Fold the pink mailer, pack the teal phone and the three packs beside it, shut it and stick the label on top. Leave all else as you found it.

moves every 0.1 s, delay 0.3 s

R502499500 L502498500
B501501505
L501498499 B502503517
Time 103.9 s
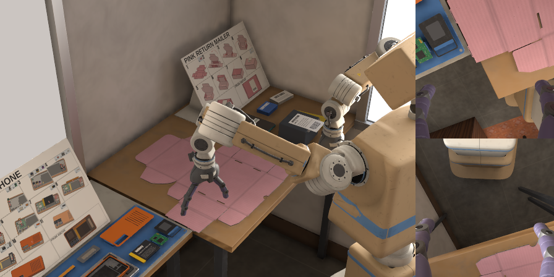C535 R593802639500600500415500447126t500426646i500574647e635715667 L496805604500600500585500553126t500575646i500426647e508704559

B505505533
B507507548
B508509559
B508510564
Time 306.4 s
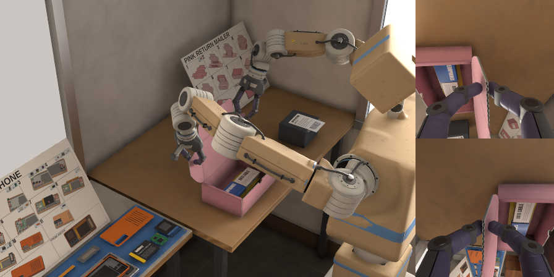C535 R527788699469592477577510437001t500494647i500511647e603718689 L486788637509592538413488548002t500508646i500490647e516718565

R509497491501523496500 L511498496496478499500t500480489i500526484
R509497489500527495500t500518490 L512497496496475498500
R508497488499528495500 L513497498496474498500t500480489i500525485
R506497486499529495500 L514497500496474498500i500525486
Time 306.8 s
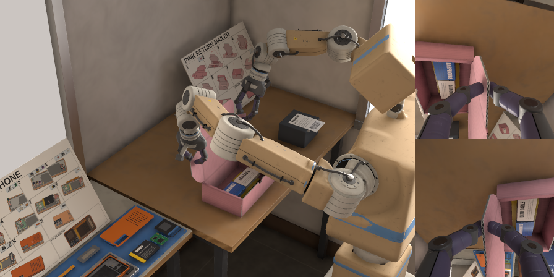C535 R528788698468593483566509425000t500495645i500509646e605716691 L488788636504593536406491534000t500507646i500492646e515718564

R504497485499529495500 L515497501496473498500e508496513
R502497485499529495500 L515497502496473498500e511492515
R501497485499529495500 L514497504496473497500e515491521
R500498485498528495500e481497470 L512497505496473497500e519490525
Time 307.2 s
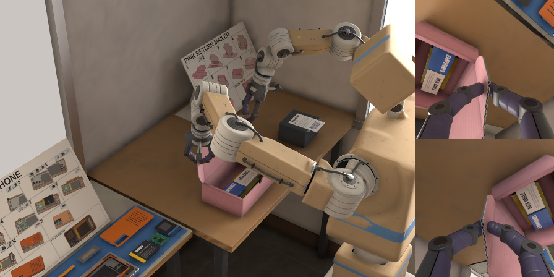C535 R531787694471596496528505404000t500495645i500509646e607714692 L492788635493595529400494495000t500507646i500493646e515717563

R499498486498528495500e480497465 L512498505496474497500e521492527
R499497487498529495500e479501462 L512497506496474497500e524495528
R498498487498529496500e480505459 L511498507497473496500e525498530
R497499488498528497500e482510460 L509498507498473497500e525502529
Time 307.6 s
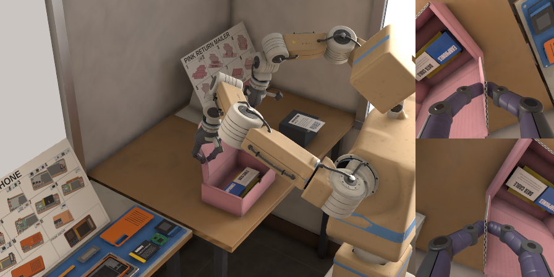C535 R531787689479598505485502401000t500495645i500509646e601713684 L497787636487597519410497456000t500506646i500493646e520713570

R502502488500523501500e495503488 L508498507498476497500e525506528
R508505487503515506500 L508498506499479497500e524509526
R512506488504510510500 L508499506499482499500e519508519
R514508488505505513500 L511504499502488503500
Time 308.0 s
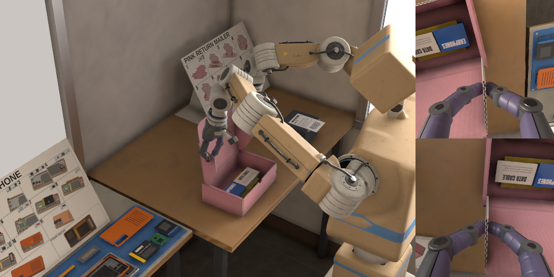C535 R530787684488599510446502416000t500496645i500509646e594714668 L500787639486599509435498424000t500506645i500493646e529711581

R516510487507501515500 L514505493507494509500
R517511486508499515500 L515504490510498512500
R521518486508497517500e513507521 L518506488512499515500
R526526485507493521500 L523510486515500518500e486498481
